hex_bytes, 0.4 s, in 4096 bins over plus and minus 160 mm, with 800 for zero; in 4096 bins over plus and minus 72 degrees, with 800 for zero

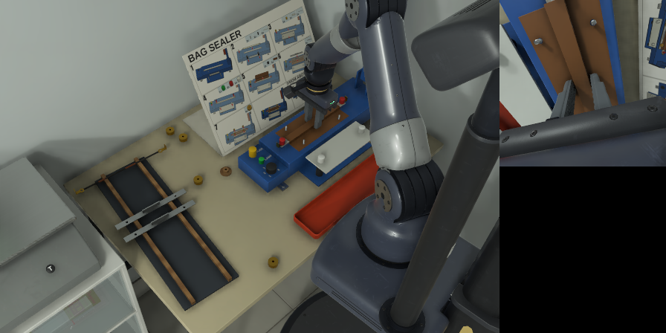R 170 1108 1104, 0 100 0, -67 0 74, 26. Base. Camera 1185, 0 76 65, 100 0 0

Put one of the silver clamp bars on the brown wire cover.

8A3816639800800800C37800800800
